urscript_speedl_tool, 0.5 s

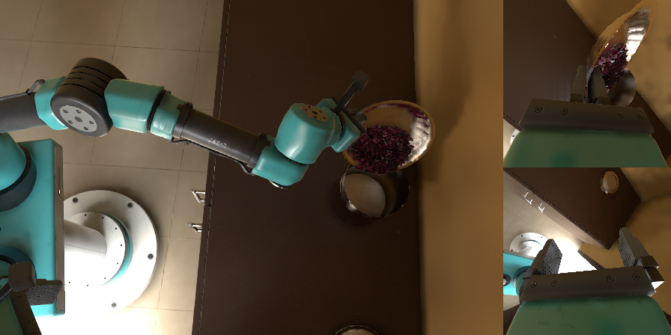R -258 647 -45, 63 77 4, 59 -44 -68, 94. L 212 868 327, 63 68 37, 58 -9 -81, 8. Camera 2017, 0 97 25, 100 0 0

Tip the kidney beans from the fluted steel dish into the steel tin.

speedl(in_tool([0.000, 0.000, 0.000, 0.00, 0.00, 0.00]), a=5) # right
rq_move(0) # right
speedl(in_tool([-0.011, 0.024, -0.018, 0.13, 0.17, 0.16]), a=5) # left
rq_move(255) # left
